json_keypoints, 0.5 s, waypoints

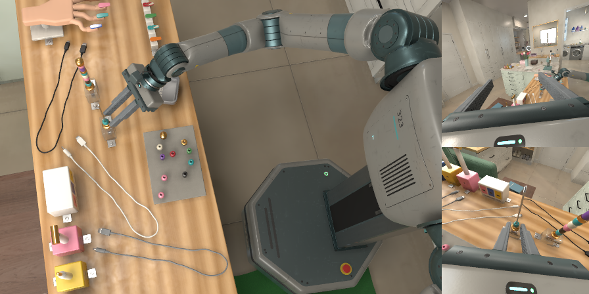R 739 -286 899, 69 27 -67, 37 -93 0, 27. L 633 274 1283, 60 -80 -7, -80 -60 0, 128. Base. Camera 602 218 2115, -12 -30 -95, -99 13 9
{"right": {"points": [656.2, -319.1, 980.0, 730.0, -264.7, 899.1, 747.2, -308.2, 899.1]}, "left": {"points": [561.7, 369.7, 1291.3, 574.1, 229.5, 1283.1, 692.6, 318.2, 1282.6]}, "base": [0.0, 0.0, 0.000]}

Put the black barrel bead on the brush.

{"right": {"points": [507.6, -222.7, 974.9, 562.1, -150.8, 892.8, 589.6, -184.8, 893.0]}, "left": {"points": [561.4, 369.3, 1291.4, 573.9, 229.1, 1283.2, 692.4, 317.8, 1282.8]}, "base": [0.1, 0.0, 0.000]}
